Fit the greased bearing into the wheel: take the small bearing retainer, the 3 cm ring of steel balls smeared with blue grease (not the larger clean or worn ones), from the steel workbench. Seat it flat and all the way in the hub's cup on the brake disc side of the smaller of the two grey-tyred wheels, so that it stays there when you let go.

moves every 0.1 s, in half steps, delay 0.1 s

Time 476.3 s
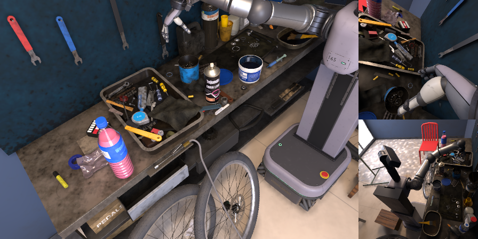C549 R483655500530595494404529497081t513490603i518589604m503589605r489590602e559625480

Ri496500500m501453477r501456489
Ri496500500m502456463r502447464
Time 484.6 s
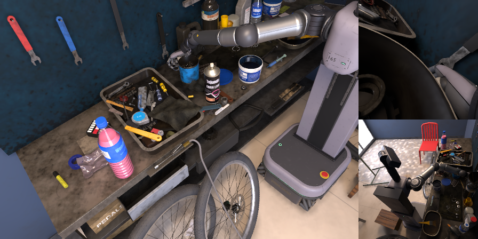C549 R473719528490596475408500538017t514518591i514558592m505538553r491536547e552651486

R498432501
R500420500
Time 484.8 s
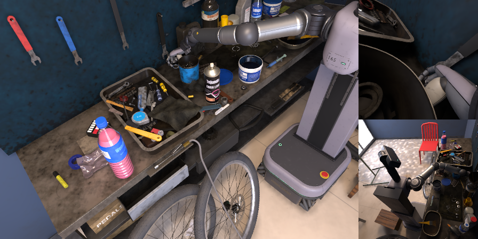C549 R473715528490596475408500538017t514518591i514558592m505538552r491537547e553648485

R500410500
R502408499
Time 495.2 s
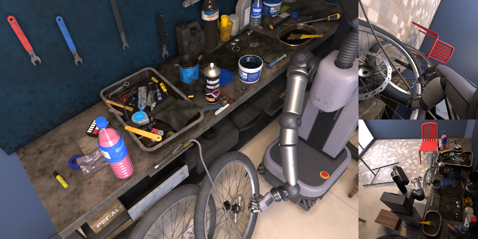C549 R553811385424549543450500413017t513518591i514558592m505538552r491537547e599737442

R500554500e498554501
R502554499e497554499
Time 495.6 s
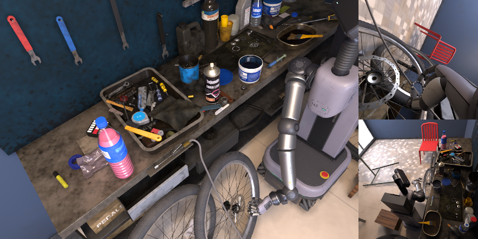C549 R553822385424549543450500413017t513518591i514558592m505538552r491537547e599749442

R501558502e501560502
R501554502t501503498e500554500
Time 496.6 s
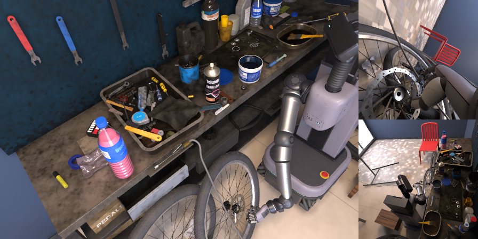C549 R553844385424549543450500413017t514518591i514558592m505538552r491537547e598770442

R501524502e494524499
R501516502e500516500
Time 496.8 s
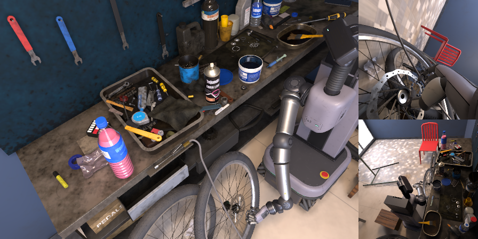C549 R553846385424549543450500413017t514518591i514558592m505538552r491537547e598772442

Re501510502
hold
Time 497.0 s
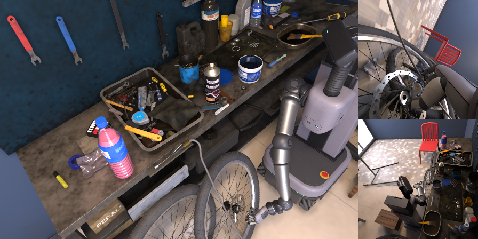C549 R553848385424549543450500413017t514518591i514558592m505538552r491537547e597773442

R502500499
hold
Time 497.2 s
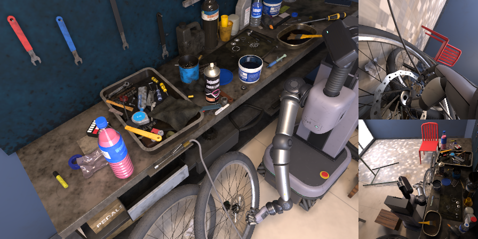C549 R553848385424549543450500413017t514518591i514558592m505538552r491537547e597774442

hold
hold
hold
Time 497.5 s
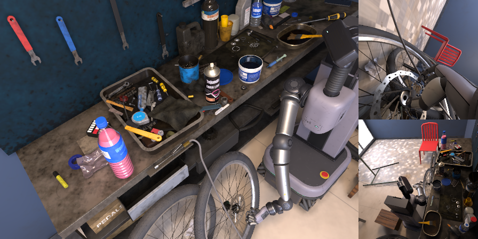C549 R553848385424549543450500413017t514518591i514558592m505538552r491537547e598774442

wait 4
R499500503
R492500510t498503498
R481498519498498501500
R471500528
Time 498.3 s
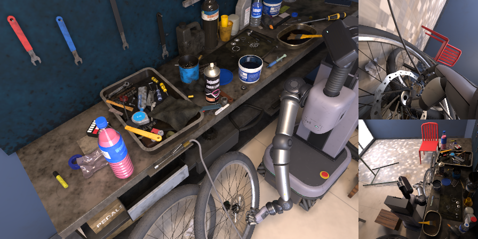C549 R553848385424549543450500413017t514518591i514558592m505538552r491537547e597773442

R464504533500496500500
R463508531
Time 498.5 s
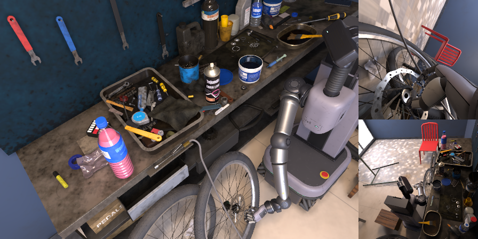C549 R551848387424549542451499413017t513518591i514558592m505538552r491537547e594771442

R466512524
R476512518
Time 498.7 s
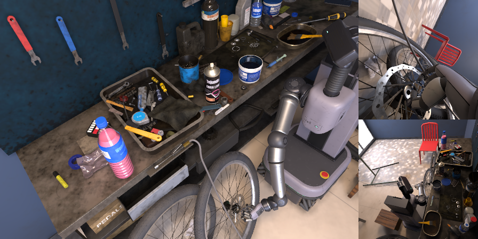C549 R547848390423549541452499412017t513518591i514558592m505538552r491537547e591770443

R481510512
R488506508
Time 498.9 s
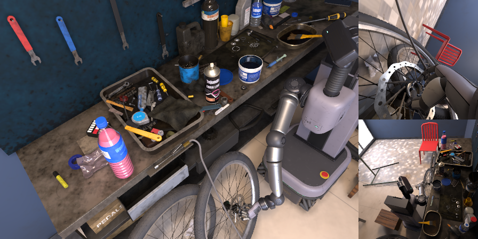C549 R545850391423549541452499412017t513518591i514558592m505538552r491537547e590770444

R492504505
R493502504
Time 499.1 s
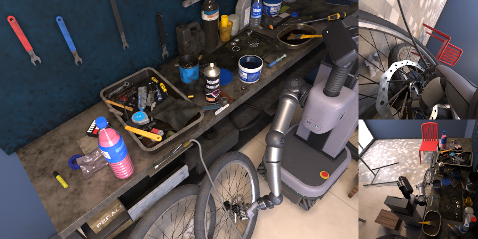C549 R544850392423549541452499412017t513518591i514558592m505538552r491537547e589771444

hold
hold
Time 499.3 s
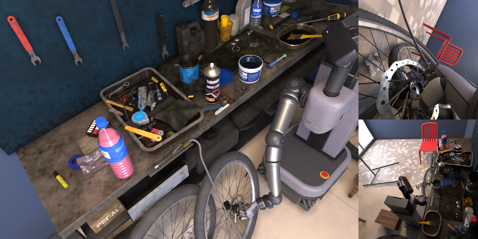C549 R543851393423549541452499412017t513518591i514558592m505538552r491537547e589771445

Rt500504499i501492497
Rt500505498i502491496
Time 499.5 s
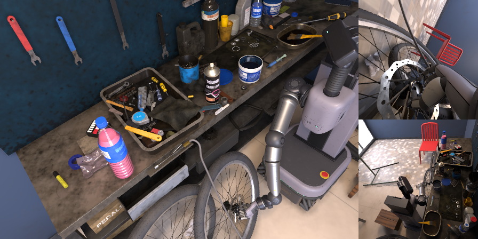C549 R543851393423549541452499412017t513519591i514559592m505538552r491537547e589771445

Rt500503499i501492497
hold
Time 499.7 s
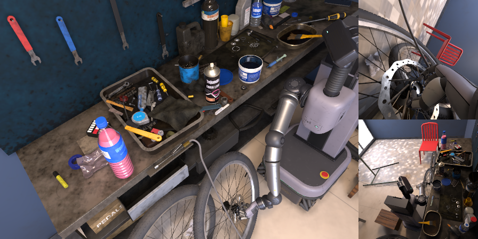C549 R543851393423549541452499412017t513519591i514559592m505538552r491537547e589771445

Rt500505498i501491496
Ri502490496
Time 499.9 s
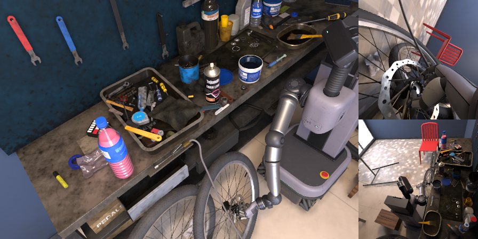C549 R543851393423549541452499412017t513519591i514559592m505538552r491537547e589771445

Rt500506497i502489495
Rt500508497i502488495
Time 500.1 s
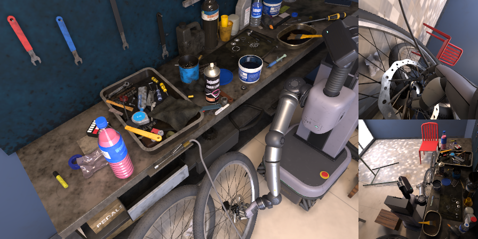C549 R543851393423549541452499412017t513519591i514559592m505538552r491537547e589771445

R500500500t501509497i502487494
R497500499
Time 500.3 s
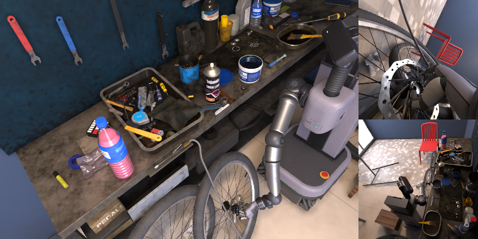C549 R543851393424549541452499412017t513519591i514559592m505538552r491537547e589771445

hold
R497500499
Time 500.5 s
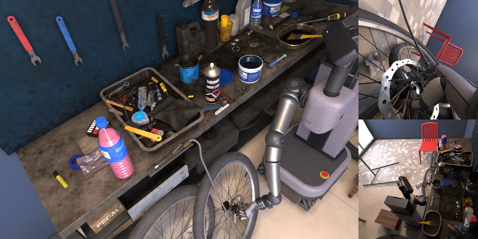C549 R543851392424549541452500412017t513519591i514558592m505538552r491537547e589771445

hold
hold
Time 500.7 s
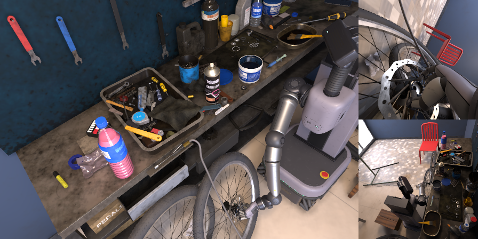C549 R543851392424549541452500412017t514519591i514559592m505538552r491537547e589771445

hold
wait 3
R498498501
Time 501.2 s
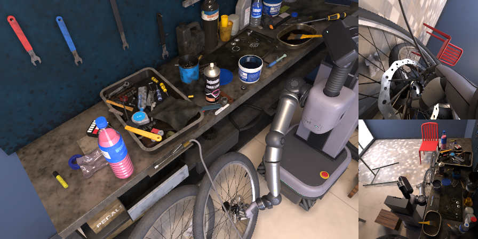C549 R543851392424549541452500412017t514519591i514559592m505538552r491537547e589771445

R497496502
hold
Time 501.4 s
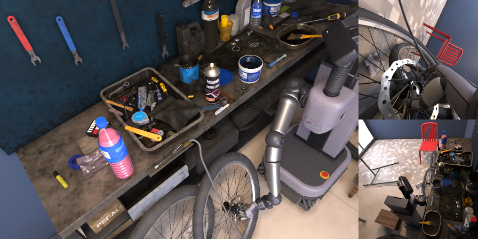C549 R543851392424549541452500412017t514519591i514558592m505538552r491537547e589771445

hold
hold
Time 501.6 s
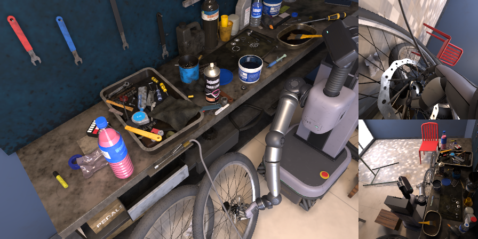C549 R542851392424550541452500412017t515519591i514558592m505538552r491537547e589771445

hold
hold
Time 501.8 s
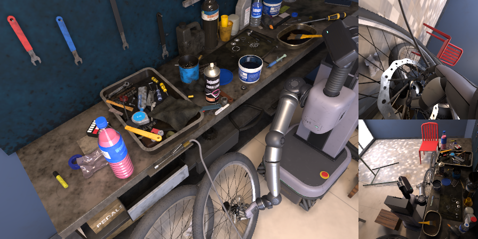C549 R542851392424550541452500412017t515519591i514559592m505538552r491537547e589771445

hold
R500498500
hold
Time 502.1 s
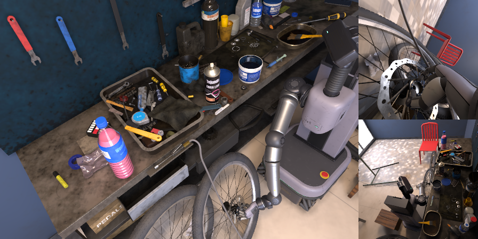C549 R542851392424550541452500412017t515519591i514559592m505538552r491537547e589771445

hold
hold
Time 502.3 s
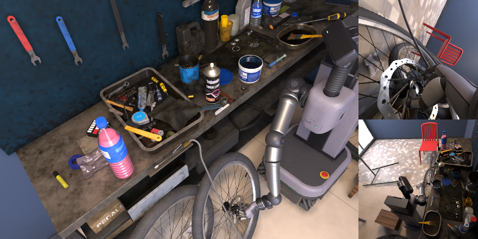C549 R542851392424549541452500412017t515519591i514558592m505538552r491537547e589771445

Rt498509497
hold
hold
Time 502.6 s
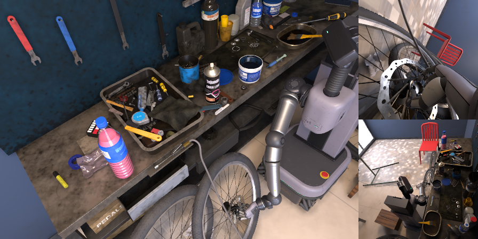C549 R543851392424549541452500412017t515519591i514558592m505538552r491537547e589771445

hold
Rt499507498i502490496
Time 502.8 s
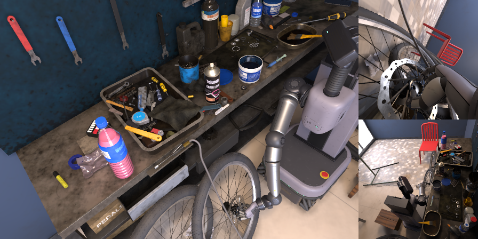C549 R543851392424549541452500412017t514519591i514558592m505538552r491537547e589771445

Rt500502499i501496499
Rt500499500i500501500
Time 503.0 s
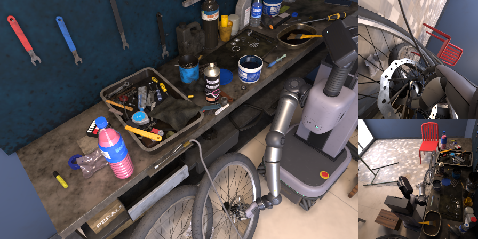C549 R543851392424549541452500412017t514519591i515559592m505538552r491537547e589771445

Rt500497500i499502500
R500498500t500496500i499503500
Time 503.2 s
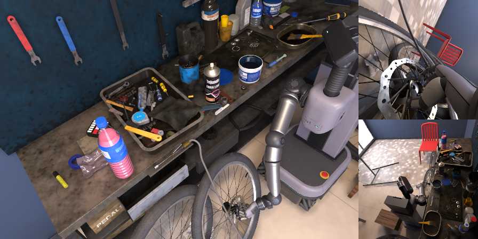C549 R543851392424549541452500412017t514519591i515559592m505538552r491537547e589771445

hold
hold
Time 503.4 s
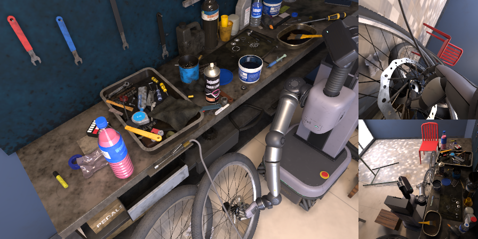C549 R542851392424549541452499412020t514516591i514561592m505538552r491537547e589771445

R504496500
R509492496
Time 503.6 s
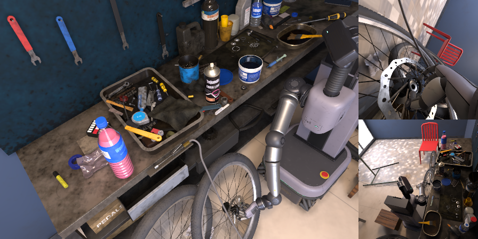C549 R543851392424549541452500412022t514515591i514562592m505538552r491537547e589771445

R520486490t500501500i500501499m500499503r500499503
R531478482m500499505r500498505
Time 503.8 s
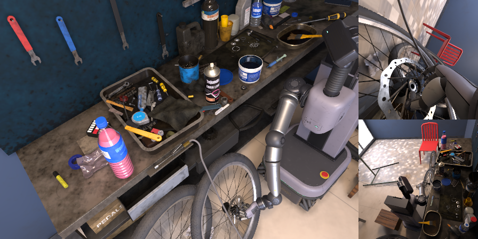C549 R544850392424549541452499412022t514515591i514562592m505538553r491536547e589770444

R540460477i500500499m500500506r500498505
R543442475t499501500m500500505r500498505
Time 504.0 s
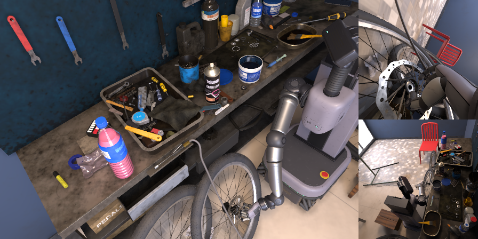C549 R546848390424550541452499412021t514516591i514562592m505537556r491535550e590770444

R540438477m500500505r500499504
R535446480e495458492
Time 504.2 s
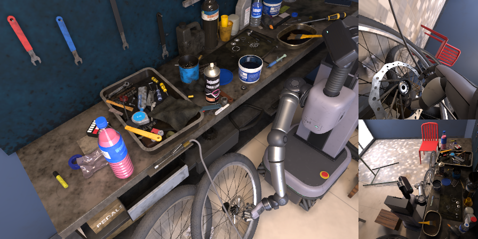C549 R550842388423550541452499412021t514516591i514562591m505537560r491534553e590763441

R523464488r500500502e492480498
R513478494m500500501e489496502
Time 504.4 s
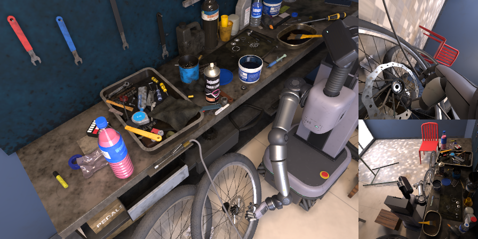C549 R553838386424550541452499412020t514516591i514562591m505537561r491534555e590761441

hold
hold
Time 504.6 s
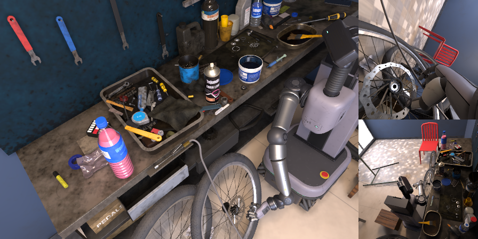C549 R553837386424549541452499412020t514517591i514562591m505537562r491534555e589761441

hold
hold
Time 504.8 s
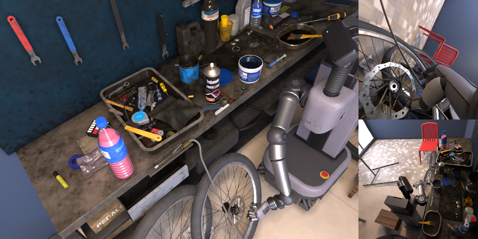C549 R553837386423549541452499412020t514517591i514562591m505537562r491534555e589761441

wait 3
R498500501
hold
hold
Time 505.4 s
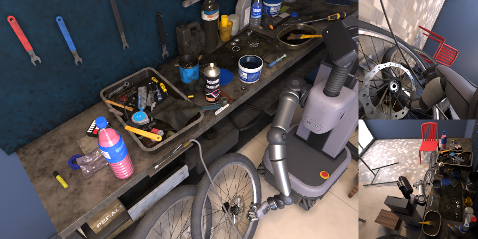C549 R553837386424549541452499412020t514517591i514562591m505537562r491534555e589761441

R500498500
hold
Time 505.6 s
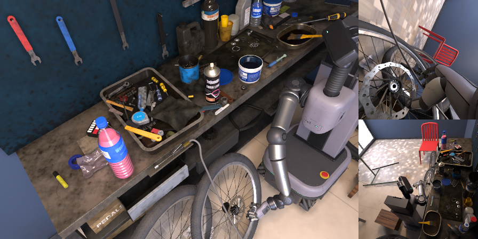C549 R553837386423549541452499412020t514517591i514562591m505537562r491534555e589761441

hold
hold
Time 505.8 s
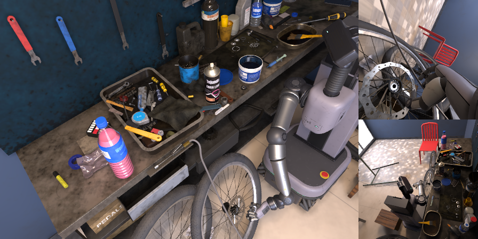C549 R553837386424549541452499412020t514517591i514562591m505537562r491534555e589761441

hold
hold
